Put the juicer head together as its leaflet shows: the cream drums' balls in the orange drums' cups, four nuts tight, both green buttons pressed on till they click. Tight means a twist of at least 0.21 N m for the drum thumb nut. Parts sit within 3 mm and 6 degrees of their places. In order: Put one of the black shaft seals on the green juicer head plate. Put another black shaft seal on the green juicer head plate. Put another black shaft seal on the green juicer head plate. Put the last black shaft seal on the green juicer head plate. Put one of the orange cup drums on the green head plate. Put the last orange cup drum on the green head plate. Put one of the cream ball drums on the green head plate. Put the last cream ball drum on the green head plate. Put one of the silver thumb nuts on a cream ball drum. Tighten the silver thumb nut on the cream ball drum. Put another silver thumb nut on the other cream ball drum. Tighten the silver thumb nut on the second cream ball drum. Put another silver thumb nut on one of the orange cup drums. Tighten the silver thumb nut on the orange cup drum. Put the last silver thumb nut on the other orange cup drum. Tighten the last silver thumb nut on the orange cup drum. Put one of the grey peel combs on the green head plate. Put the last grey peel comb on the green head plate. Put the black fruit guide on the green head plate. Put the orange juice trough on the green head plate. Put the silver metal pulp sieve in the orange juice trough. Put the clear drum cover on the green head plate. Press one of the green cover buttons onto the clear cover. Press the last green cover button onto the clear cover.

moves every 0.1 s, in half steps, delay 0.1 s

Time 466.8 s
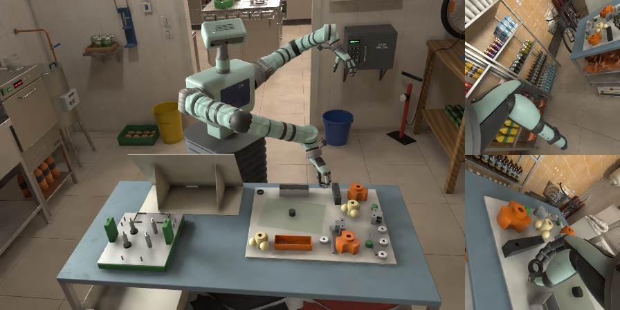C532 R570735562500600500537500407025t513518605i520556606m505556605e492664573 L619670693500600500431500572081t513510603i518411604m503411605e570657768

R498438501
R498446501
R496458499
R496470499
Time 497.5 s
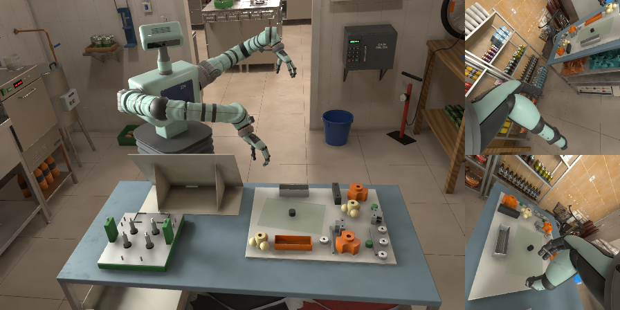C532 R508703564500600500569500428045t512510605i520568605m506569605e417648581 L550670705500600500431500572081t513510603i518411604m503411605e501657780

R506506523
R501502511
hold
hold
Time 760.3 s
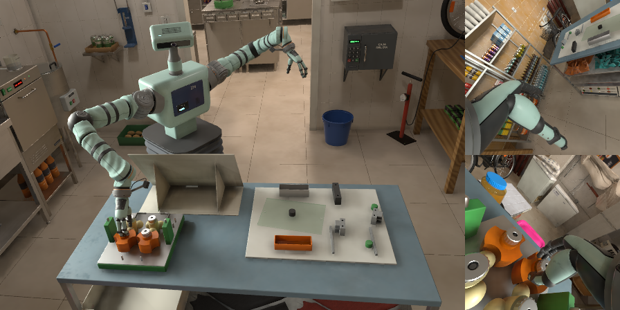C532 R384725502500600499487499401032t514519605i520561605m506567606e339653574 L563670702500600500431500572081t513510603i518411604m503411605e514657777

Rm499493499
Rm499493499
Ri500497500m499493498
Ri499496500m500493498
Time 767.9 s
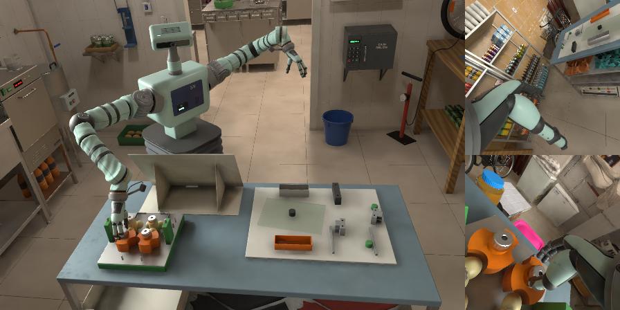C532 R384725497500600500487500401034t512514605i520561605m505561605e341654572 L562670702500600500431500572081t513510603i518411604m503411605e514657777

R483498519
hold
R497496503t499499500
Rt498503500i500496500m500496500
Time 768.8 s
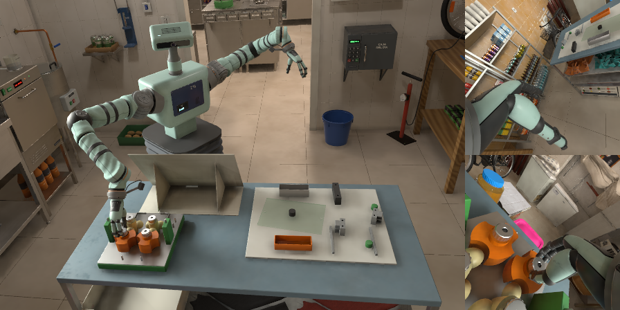C532 R381725500500600500487500401024t513521605i520558606m505558606e338652575 L562670702500600500431500572081t513510603i518411604m503411605e514657777

R500496502500506500500t503531486i498484495m500485494
R498496500500528500500t503530487
R498496500500546500500i498483495
R498496502500554500500t504530487i498484495
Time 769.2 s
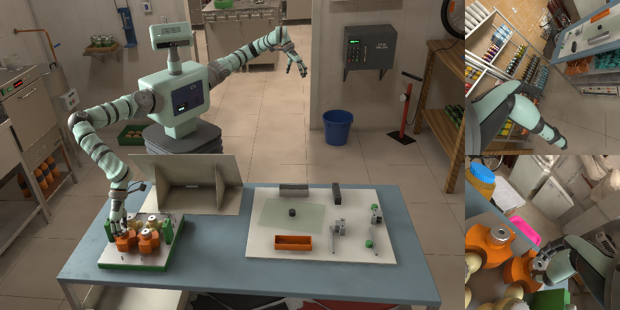C532 R381726500500600500473500404021t512524604i520557605m506557605e339653574 L562670702500600500431500572081t513510603i518411604m503411605e514657777

R498496502500556500500
R498496502500556502500
R498496502500554502500t509530487i497486495m498485494
R495496503500554500500
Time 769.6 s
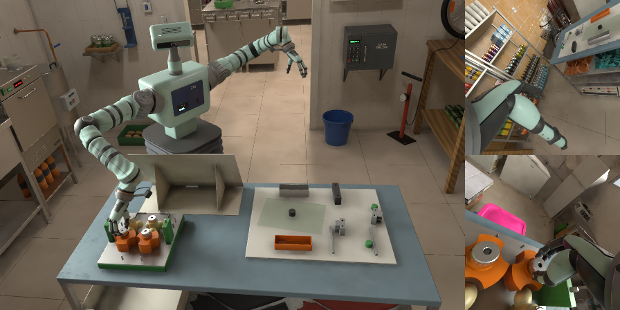C532 R381726500500600500436500423020t508524604i521555605m507558605e345656569 L563670702500600500431500572081t513510603i518411604m503411605e514657777

R495496503500548500500t511531486
R497496503500528500500
Rt513531486
hold
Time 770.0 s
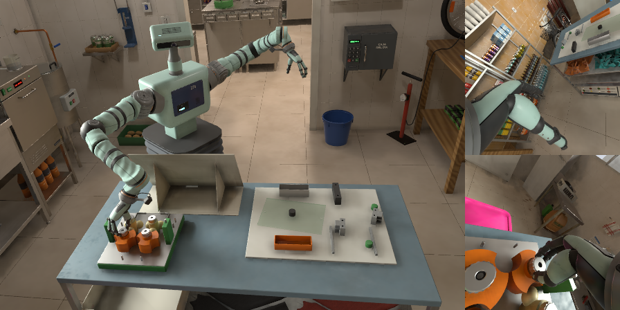C532 R381726500500600500418500443019t508524604i522555605m505557605e352659566 L563670702500600500431500572081t513510603i518411604m503411605e514657777

hold
R498496502t514530486i496485495
hold
hold
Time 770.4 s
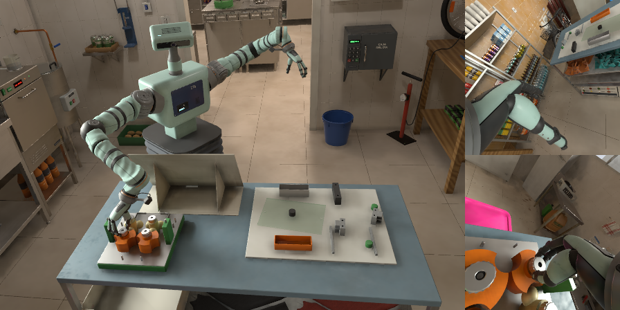C532 R381726500500600500418500443019t508524604i522556605m505557605e352659566 L562670702500600500431500572081t513510603i518411604m503411605e514657777

hold
R498498502500500500500t514531485i495484494
hold
hold
Rt515531485
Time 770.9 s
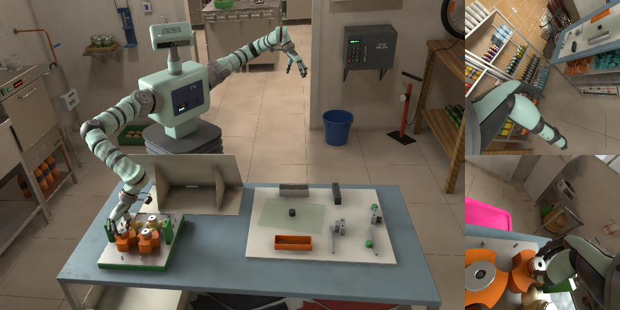C532 R381726500500600500419500442020t510524604i521556605m505557605e352659566 L563670702500600500431500572081t513510603i518411604m503411605e514657777

Rt512527488i497486495m500487495
Rt506512497i499494498m500494498
Rt499500500i501500500m500501500
Rt499499500i500501500
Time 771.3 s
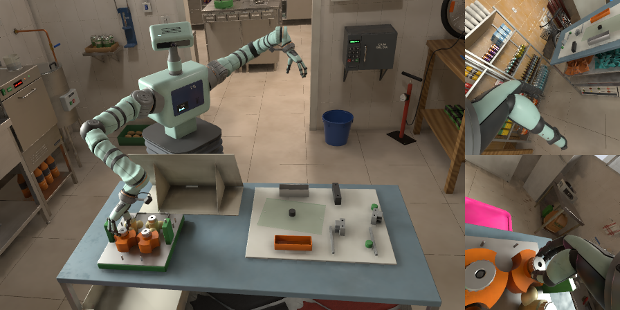C532 R381726500500600500419500442021t510524604i521557605m505557605e352659566 L562670702500600500431500572081t513510603i518411604m503411605e514657777

Rt500499500i499502500m500502500
Rt501499500i499502500m500502500
Rt501496500i499504500m500505500
Rt503492500i499507500m500506500
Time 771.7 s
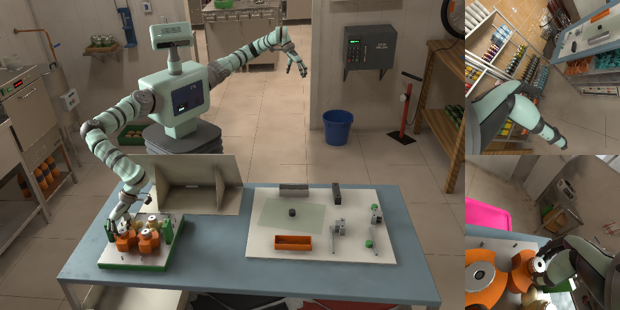C532 R381726500500600500418500442025t509521604i521559605m505559605e352659566 L562670702500600500431500572081t513510603i518411604m503411605e514657777

Rt503493500i499505500m500504500
R500496502t502496500i500501500m501501500
R500496502500498500500t501500500i500499500
R498496502500476500500
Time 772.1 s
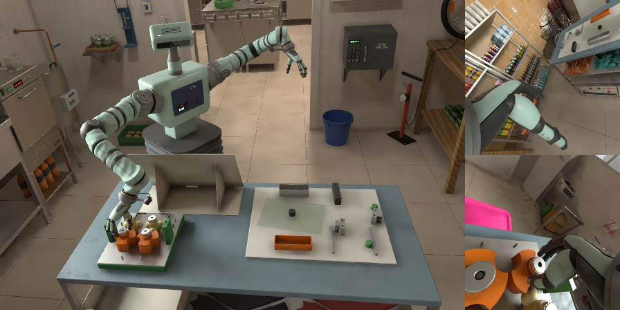C532 R381726500500600500418500443037t512515604i520565605m505564605e352659566 L562670702500600500431500572081t513510603i518411604m503411605e514657777

R496496501500448500500
R495496503500432500500
R497496503500430500500
R499496504500452498500
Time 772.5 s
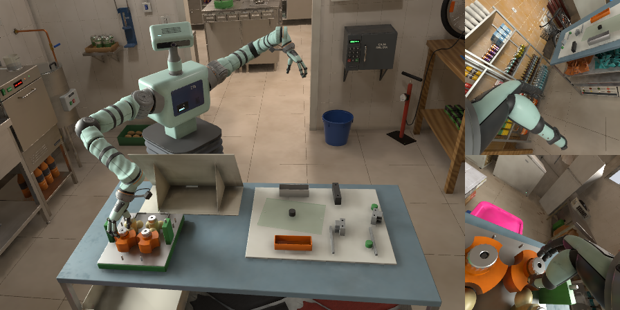C532 R381726500499600500436500423036t512515604i520564605m506564605e345657569 L563670702500600500431500572081t513510603i518411604m503411605e514657777

R500498502500480498500
hold
Rt501502500i500498500m500499500
Rt501505500i500495500m500495500
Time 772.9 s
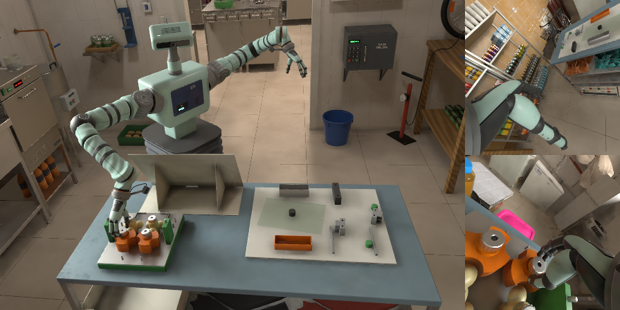C532 R381726500500600500460500408036t512515604i520564605m506564605e342655572 L562670702500600500431500572081t513510603i518411604m503411605e514657777

hold
Rt500504500i500495500m500495500
Rt500504500i500495500m500495500
Rt500504500i499500500m500495500
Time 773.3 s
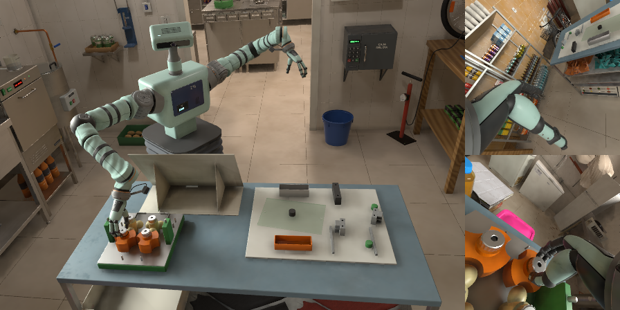C532 R381726500500600500460500408028t513519604i520559605m506560605e342655572 L562670702500600500431500572081t513510603i518411604m503411605e514657777

Rt500504500m499500500
Rt500509498i499494499m499496499
Rt502519494i499488497m499491496
Rt502521492i499486496m500488495
Rt502522492i498486496m500488495
R498496502498516500500m500488496
